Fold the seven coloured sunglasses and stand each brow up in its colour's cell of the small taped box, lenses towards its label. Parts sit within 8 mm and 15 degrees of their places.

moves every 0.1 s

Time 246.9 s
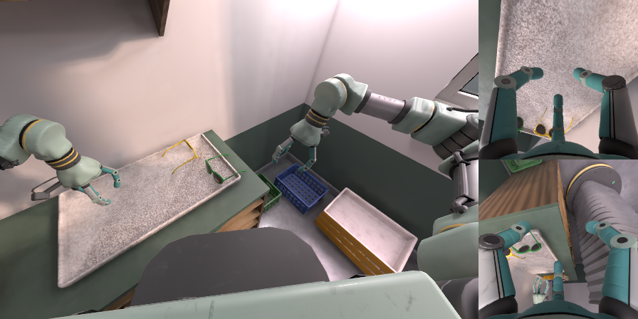C550 R541609346468594486492483402095t500444647i548528647m452528647e616557311 L389621316504600496400504492055t500535647i531482646m469482647e359559258

L557498569501486501500
L557498568501486502500
L557499568502485502500
L557499568502485502500
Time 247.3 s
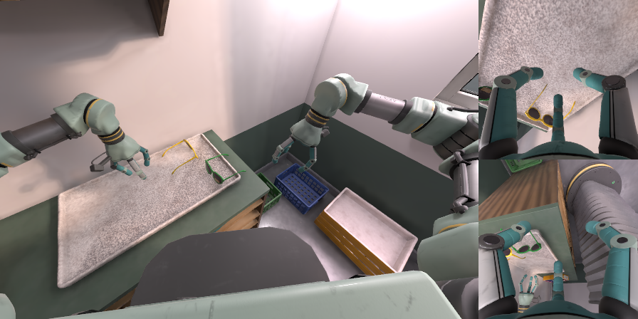C550 R541609345468594486492483402095t500444647i548528647m452528647e616557310 L407621340503600496403503476055t500535647i531482646m469482647e371561283

L557498569502485502500
L557498569502486502500
L556498568502486502500
L555498566502486502500
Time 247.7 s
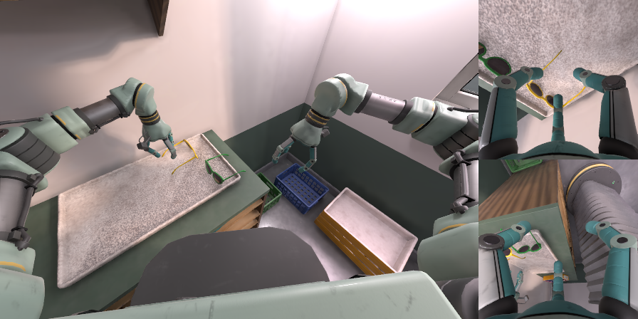C550 R541609345468594486492483402095t500444647i548528647m452528647e615557310 L427621366502600498409501458055t500535647i531482646m469482647e393561304

L549498559502488502500
L541498548502490501500
L528498534502493501500
L516499520
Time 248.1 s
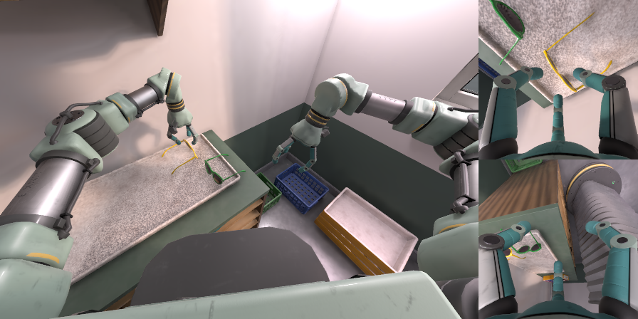C550 R541609345468594486492483402095t500444647i548528647m452528647e615556310 L441621384500600499415500447055t500535647i531482646m469482647e417560317

L507499509501497500500
L502499502501499500500
hold
hold
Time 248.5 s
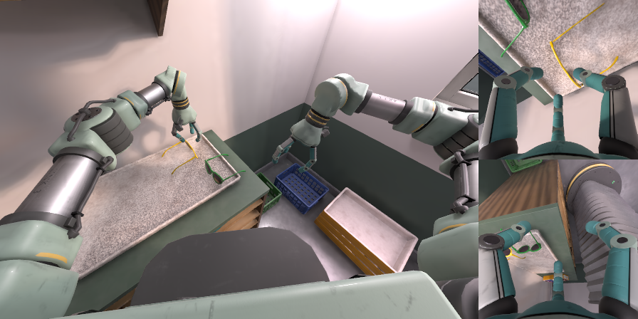C550 R541609345468594486492483402095t500444647i548528647m452528647e615556310 L444621387500600500416500445055t500535647i531482646m469482647e423560319

L499499498
hold
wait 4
L497498497
L497498496
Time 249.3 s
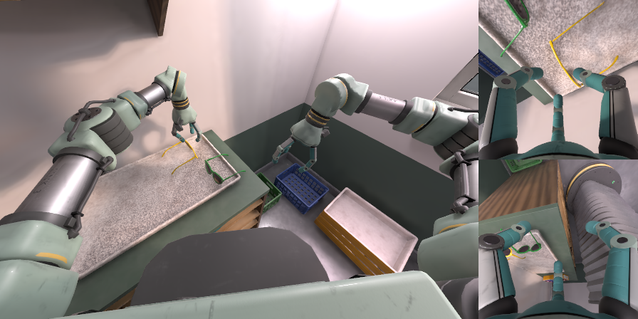C550 R541609345468594486492483402095t500444647i548528647m452528647e615557310 L443621387500600500416500445055t500535647i531482646m469482647e423560319

hold
hold
hold
L500502494t500498500i499500500m501501500
